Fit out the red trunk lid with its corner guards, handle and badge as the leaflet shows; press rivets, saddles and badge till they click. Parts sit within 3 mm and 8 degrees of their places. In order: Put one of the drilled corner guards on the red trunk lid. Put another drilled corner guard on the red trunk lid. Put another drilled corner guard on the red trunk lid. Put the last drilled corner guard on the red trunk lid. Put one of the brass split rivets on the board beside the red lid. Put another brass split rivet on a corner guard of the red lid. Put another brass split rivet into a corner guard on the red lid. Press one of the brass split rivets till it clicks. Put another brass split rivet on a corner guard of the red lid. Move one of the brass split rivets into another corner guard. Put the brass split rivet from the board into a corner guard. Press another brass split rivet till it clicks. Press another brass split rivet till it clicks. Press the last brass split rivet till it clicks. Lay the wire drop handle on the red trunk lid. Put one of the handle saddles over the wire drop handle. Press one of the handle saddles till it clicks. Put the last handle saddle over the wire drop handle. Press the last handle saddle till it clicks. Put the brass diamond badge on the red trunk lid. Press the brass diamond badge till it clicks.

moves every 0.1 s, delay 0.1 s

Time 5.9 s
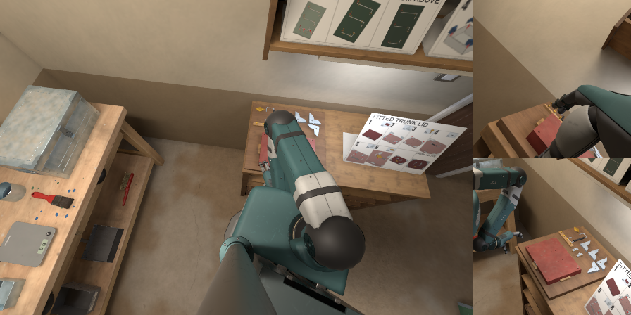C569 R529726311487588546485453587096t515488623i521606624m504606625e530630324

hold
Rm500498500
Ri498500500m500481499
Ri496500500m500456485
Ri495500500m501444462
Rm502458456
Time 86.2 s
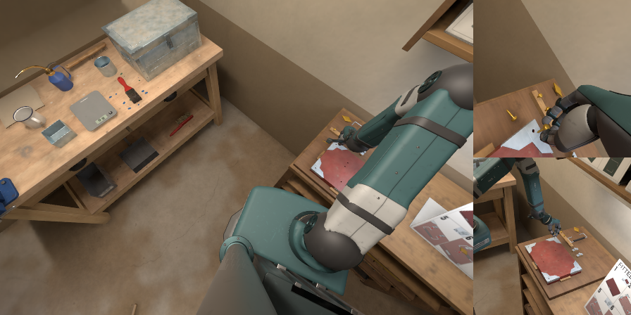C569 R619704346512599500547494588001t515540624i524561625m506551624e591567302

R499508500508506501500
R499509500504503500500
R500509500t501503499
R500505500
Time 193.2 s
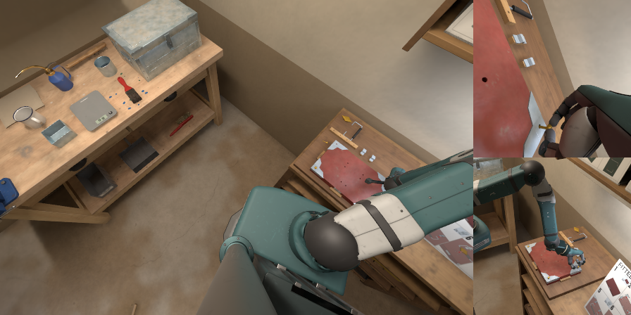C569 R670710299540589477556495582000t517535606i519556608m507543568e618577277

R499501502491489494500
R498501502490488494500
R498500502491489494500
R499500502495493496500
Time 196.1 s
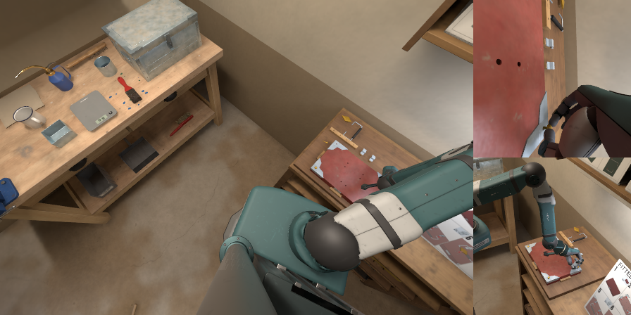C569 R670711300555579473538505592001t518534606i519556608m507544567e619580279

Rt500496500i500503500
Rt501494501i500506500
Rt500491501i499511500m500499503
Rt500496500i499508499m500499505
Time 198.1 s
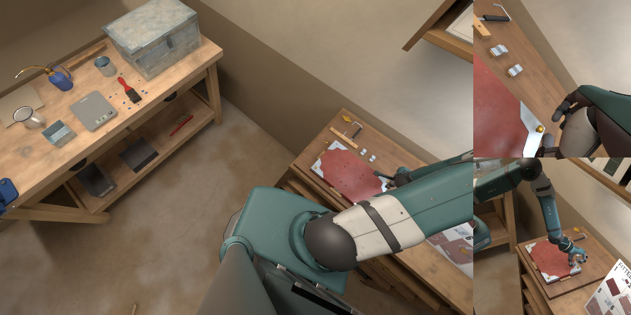C569 R668707299517597483574499567013t518527606i517567608m507543574e616571274

R485502508506517519500
R483504509506519520500
R486506508504517517500
R491511505502510511500
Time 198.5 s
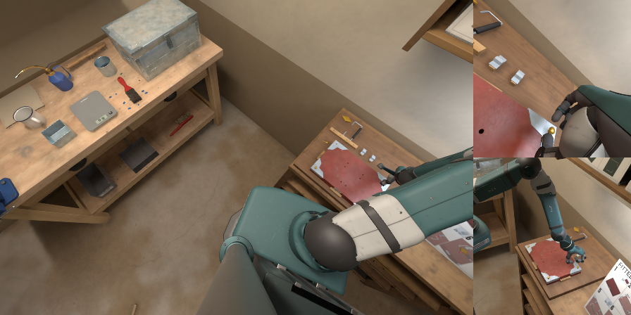C569 R663708301494599489585511552013t518527606i517567608m507543574e615570275

R496513502500504505500
R498512500500501501500
R500508500
R500504501
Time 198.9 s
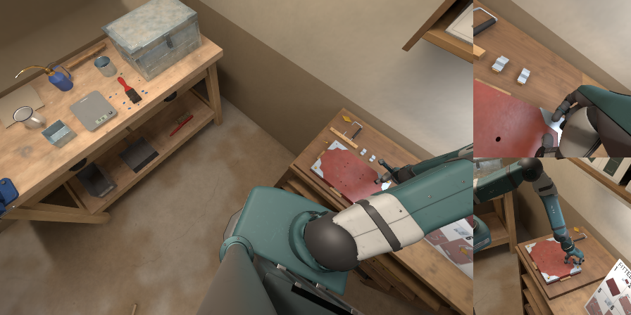C569 R660713303483598491588519544013t518527606i517567608m507543574e617574277

R498502502500499500500
R497502502
R497500502
R498495501
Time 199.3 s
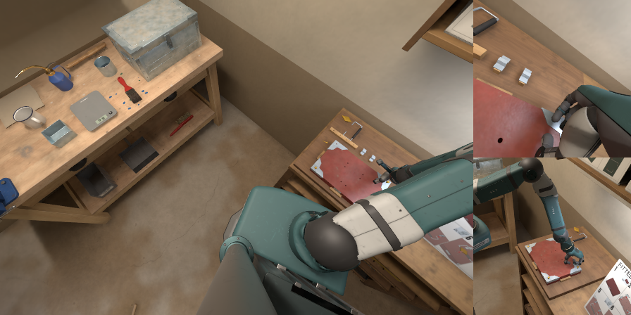C569 R659713304483598492588519544013t518527606i518566607m507543574e616574278

R500489499
R502485497
R503484495500501500500
R505484493500502500500
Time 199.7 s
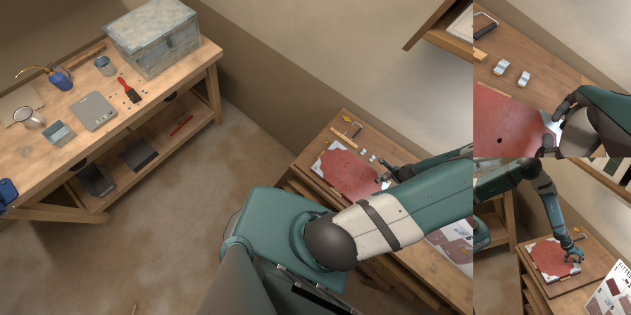C569 R659709303483598491588519545013t518527606i517567608m507543574e615571277

R505485491500502500500
R504491493
R501497497500501501500
hold
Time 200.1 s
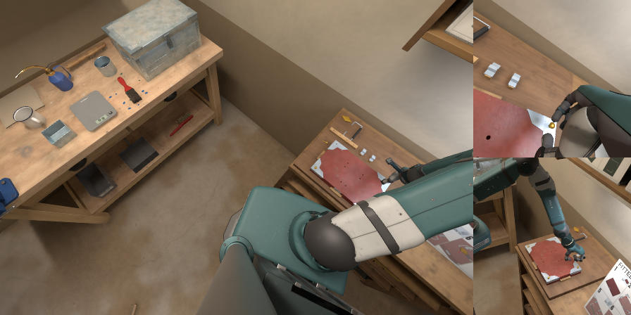C569 R661704300483598492589519542013t518527606i517567608m507543574e614566274

R501500500500500500500
R497500503500499500500
R480501517500494499500
R461501533500489499500
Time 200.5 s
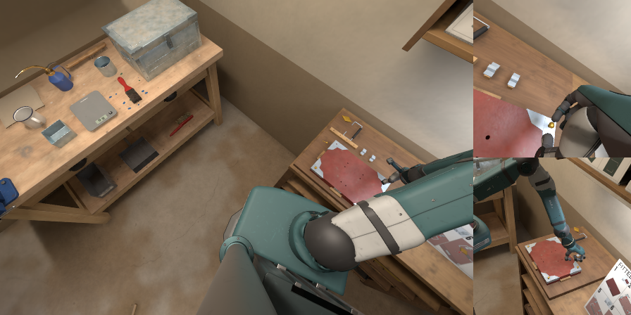C569 R660704302483598492588519543013t518527606i517567608m507543574e612566276

R452501541501487499500
R450502542501486499500
R450502542501485499500
R450502543501485499500
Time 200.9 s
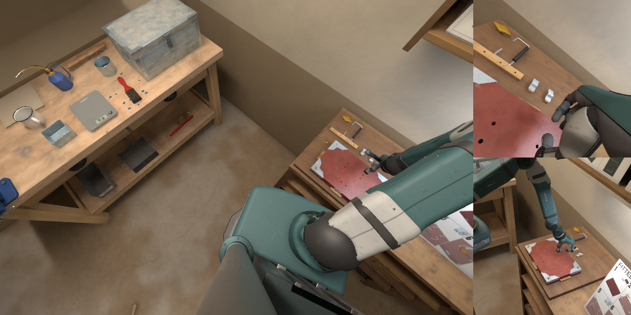C569 R643704315486598489580517558013t518527606i517567608m507543574e606564284

R451503542501485500500
R454505540501486500500
R459509536501488500500
R465512530501490500500
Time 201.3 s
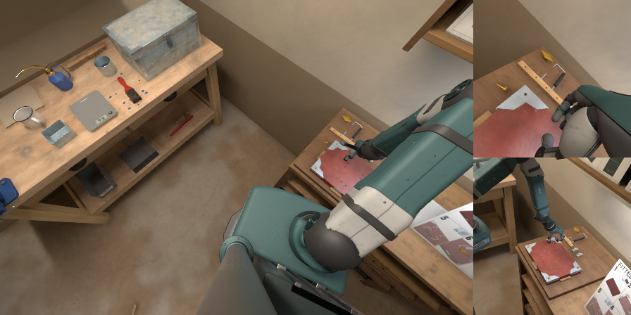C569 R623706332490599488565516574013t518527606i517567608m507543574e596565296

R477515520500493500500
R488515511
R495513504
R498509501
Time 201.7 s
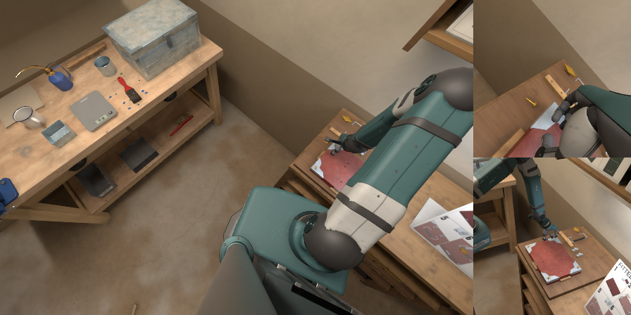C569 R613712340491599487557516581013t518527606i517567608m507543574e592571304

R498504500500500500500
R497502498
R497502496
R497500496
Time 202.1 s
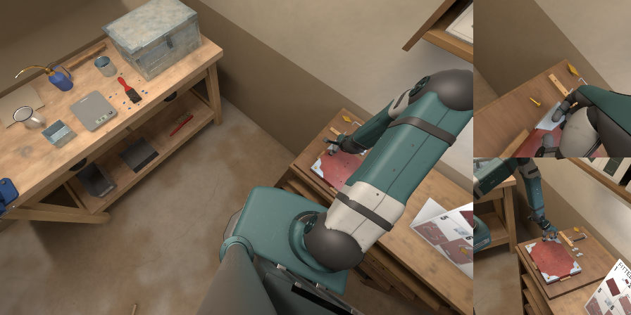C569 R612713341491599487557515581013t518527606i517566607m507543574e592572305

R498493498500500500500
R501486500502500499500
R506483504507500495500
R509485506512501492500
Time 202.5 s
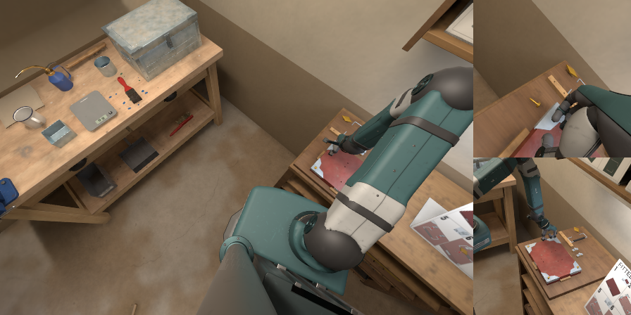C569 R612711340492599489557514581013t518527606i517567608m507543574e591569303

R507491505509501494500
hold
hold
hold
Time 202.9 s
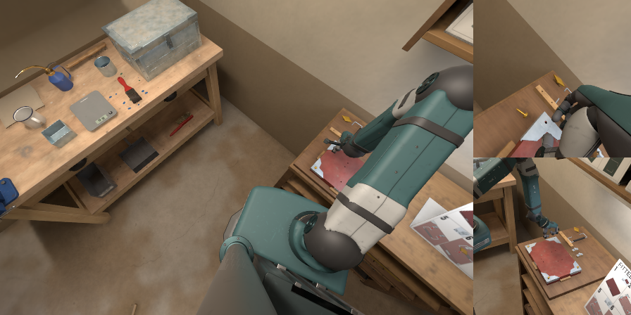C569 R615706342500600500558500581013t518527606i517567608m507543574e591567302

R504507500496500503500
R507514500491501506500
R507515501491501507500
R505512501493501505500
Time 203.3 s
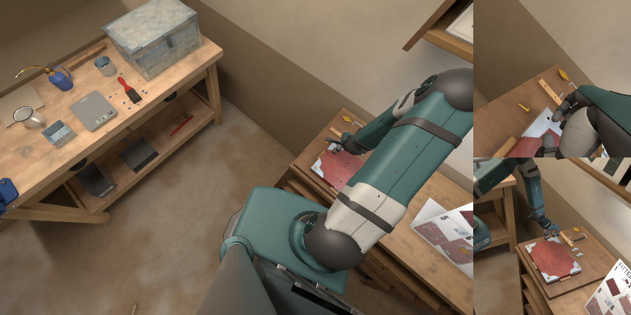C569 R616711342493599490559512580013t518527606i517567608m507543574e592570303

R503508500
R501505499
R501503498
R501502497500501500500
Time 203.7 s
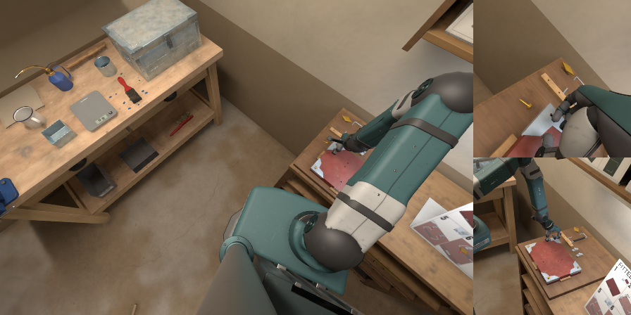C569 R617713342491599488559515580013t518527606i517566607m507543574e593572304

R501502497
R501501496
R501496497
R500490499
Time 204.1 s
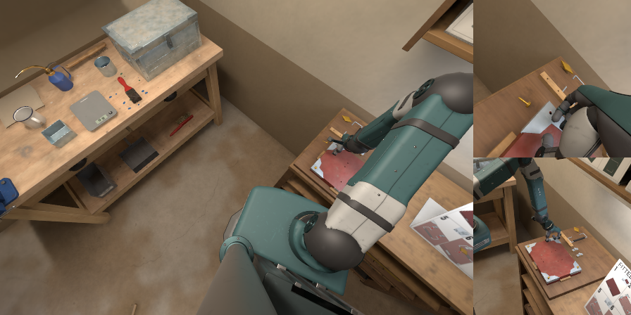C569 R618713341491599488559515579013t518527606i518566607m507543574e594572303

R497487502502500499500
R494488504504499497500
R491492507508497494500
R489495509510496493500
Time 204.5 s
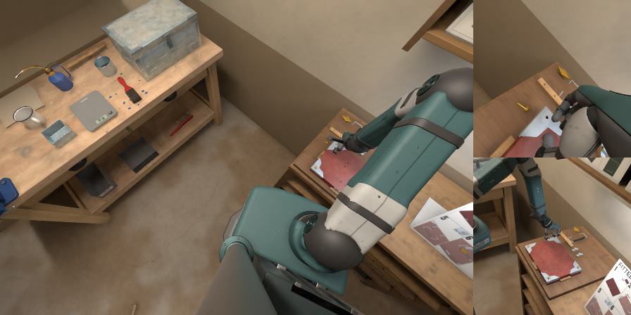C569 R616709342494600492559510580013t518527606i517567608m507543574e592569302

R492497506507497495500
hold
R499500500
hold
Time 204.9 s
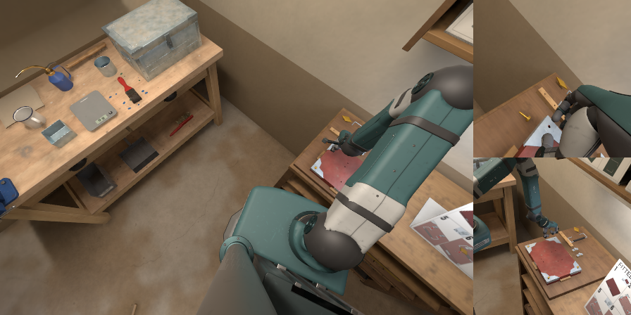C569 R614707344501600500556499583013t518527606i517567608m507543574e590569304

R499501502t500501500
R497503509t499502499i500498499m500500499
R496506516500499501500t500501500i500499500m499500501
R495509517500498501500t500502499i500498499m500500499
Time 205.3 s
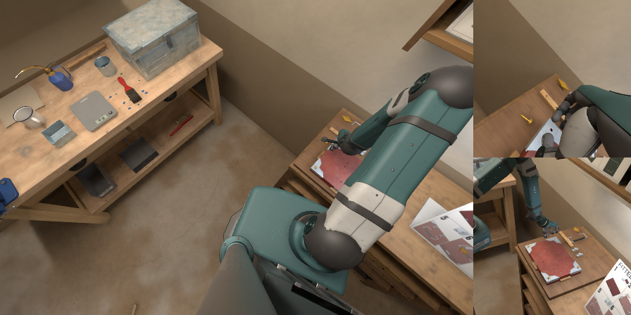C569 R613709348500600500556500583011t517528606i517566607m506543573e589570306

R496510514t500502500i500498500m500500497
R497511508t500500501i500500501m500500501
R498513504t500501500i500498500m500500501
R499515502500500500500t500500501i500500501m500500502
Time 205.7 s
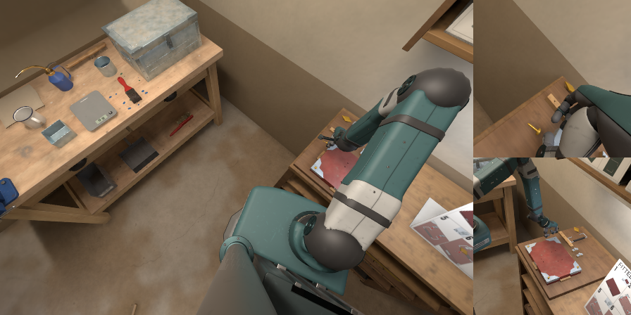C569 R612713352499600501554500584010t517529606i518565608m506543573e589574308

R500514500i500500499
R500509500i500501500m500500501
hold
hold
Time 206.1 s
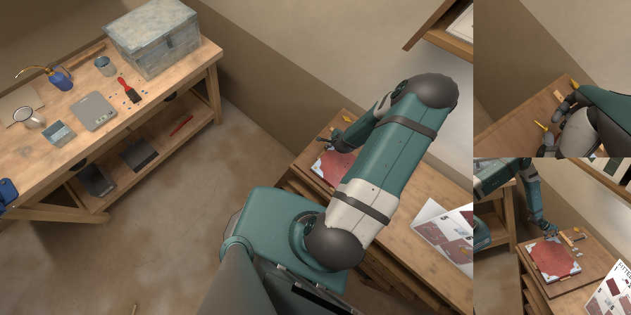C569 R611718352499600501554500584010t517529607i518565608m506543574e590579310

hold
R501505501500499499500
R502510503
R501511502
R500508501
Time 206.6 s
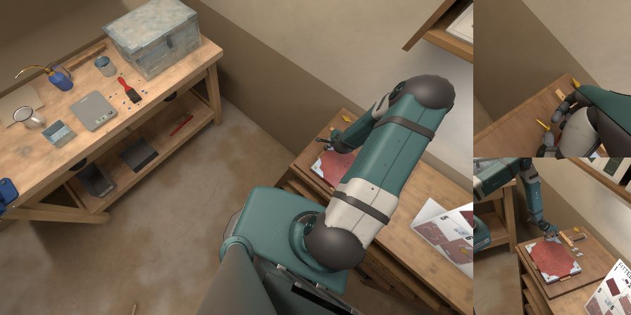C569 R612720353500600501554500584010t517529607i518565608m506543574e590581311

R500504500
hold
Rt500505499i500495500
R500500500t500505500
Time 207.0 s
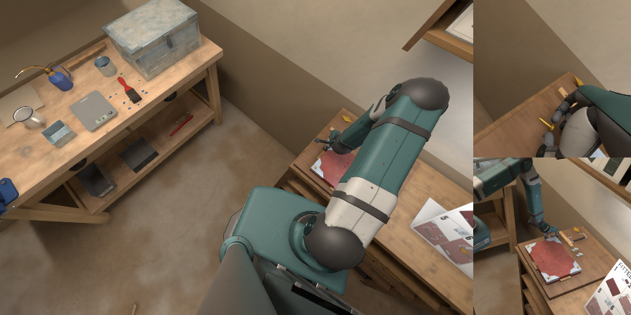C569 R612722353500600501554500584010t517529607i518565608m506543574e591583311

hold
Rt500502500i500495500
Ri500495500
Rt500501500
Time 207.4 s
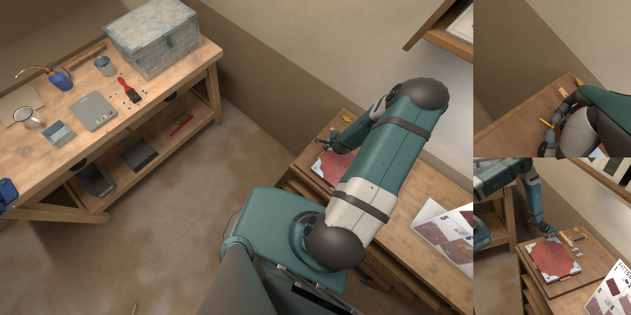C569 R612722353500600501554500584002t517534607i518560608m506543574e591583311

Rt500499499i500499499m500500499
Rm500500497
Rt501502498i501498499
R500497500m500500497
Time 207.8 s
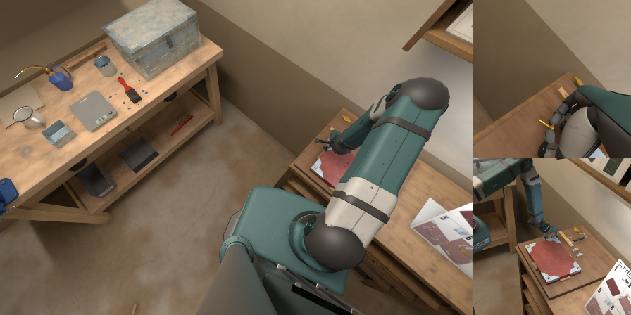C569 R612722353500600501554500584003t517533606i518558607m507543572e590583311

R500494500m500500497
R500491500t500502500i500498499
R500490500
Rm500501499
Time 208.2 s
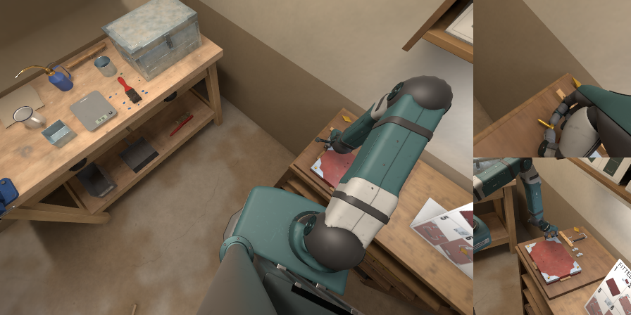C569 R612719353500600501554500584001t518534606i519557608m507543569e590580310

R500498500
hold
hold
R500491500499496497500
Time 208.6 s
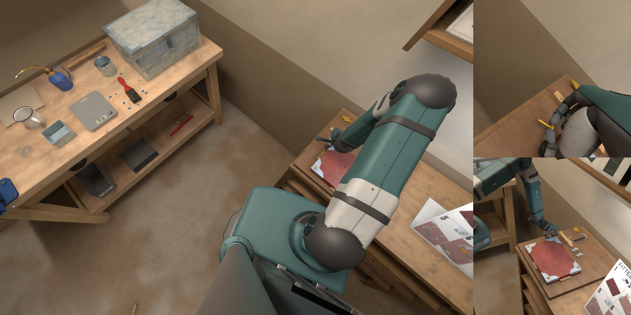C569 R612718353500600501554500584002t518534606i519557608m507544568e590580310

R500482500499492494500
R501480499499490492500
R503483499499489491500
R506488499498488489500
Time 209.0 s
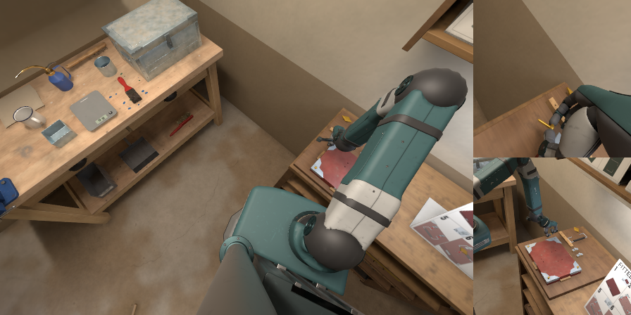C569 R613712353509600500543496590002t518534606i519557608m507544568e589575309

R508492498498486486500
R510494496497485484500
R511496496497485483500
R512497496497485483500
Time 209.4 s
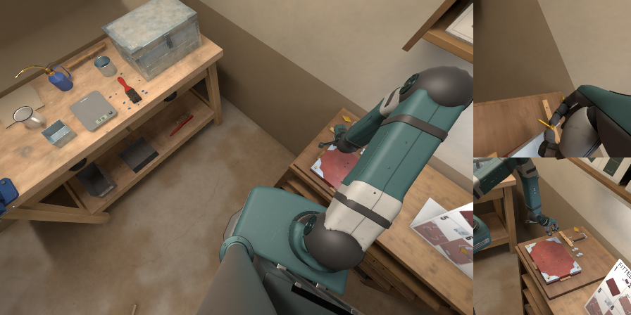C569 R617708352530595500522493597002t518534606i519557608m507544568e589572307

R511498496496485482500
R511497496496486482500
R512498495496487482500
R510500496496489484500
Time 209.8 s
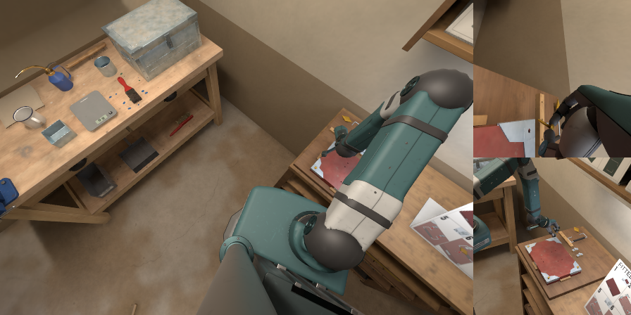C569 R623706350556583505497496600002t518534606i519557608m507544568e591575307

R508502497497491487500
R505504498498495492500
R502506499
R501505499
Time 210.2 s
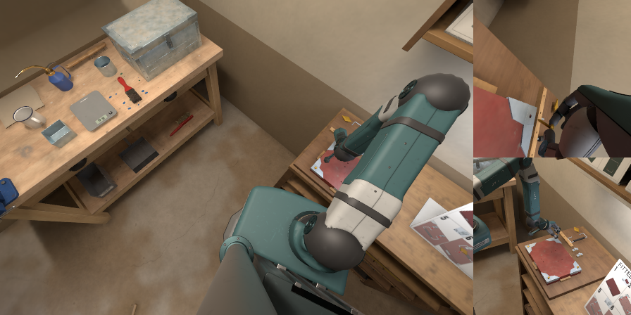C569 R626707349565575508488500599002t518534606i519557608m507544568e592577308

hold
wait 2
R499501501
R498503501
R497504500500499500500
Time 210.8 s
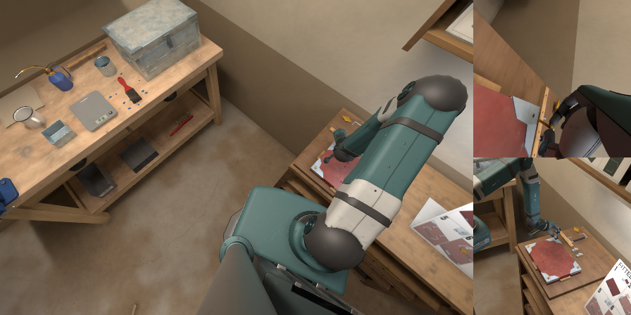C569 R626708349565575508488500599002t518534606i519557608m507544568e592579308

R497503500
R498503500
R499503500
R499502500
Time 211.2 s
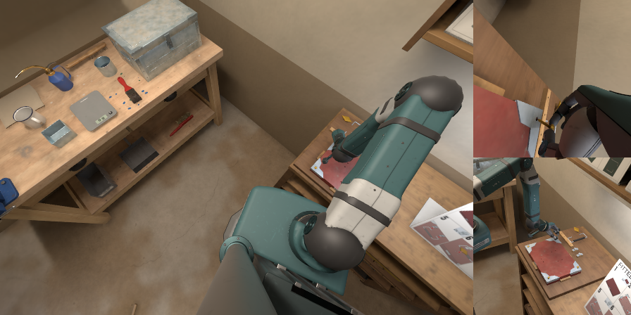C569 R625710349565575509487500599002t518534606i519557608m507544568e592580309

R498502500
hold
hold
hold
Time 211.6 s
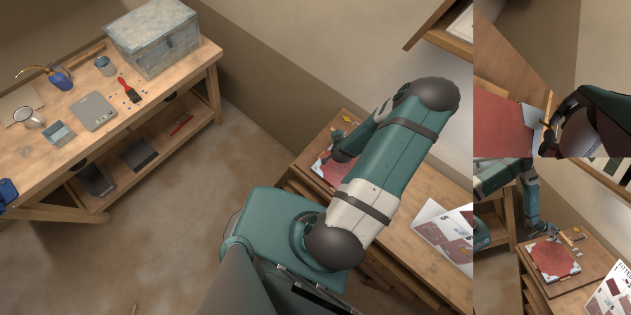C569 R624711349565575509487500599002t518534606i519557608m507544568e592581309

Rt500501500i500499500
Rt501500500i500499500
Rt500498500i500502500
Rt500496500i500504500
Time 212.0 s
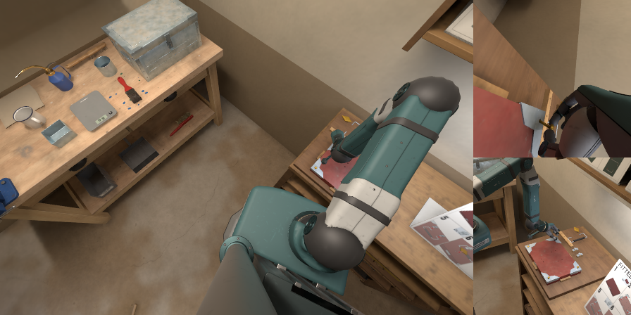C569 R624711349565575509487500599003t518533607i518558608m507544568e592581309

hold
Rt500498500i500504500m500500501
Ri499502500m500500503
Rt500501500m500499504
